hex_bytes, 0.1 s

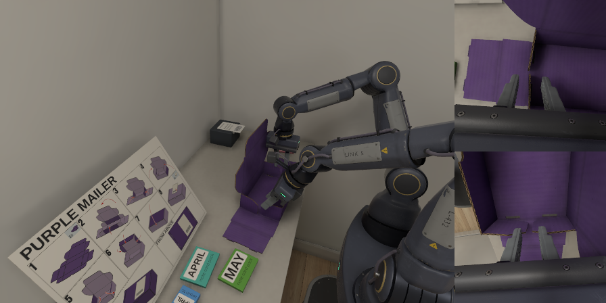R 205 561 780, 5 100 -3, -89 6 45, 25. L 127 553 575, -45 86 23, 46 0 89, 34. Base. Camera 628, 0 54 84, 100 0 0

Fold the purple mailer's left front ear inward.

800800800800800800C448008098A7800800800B0D800800800
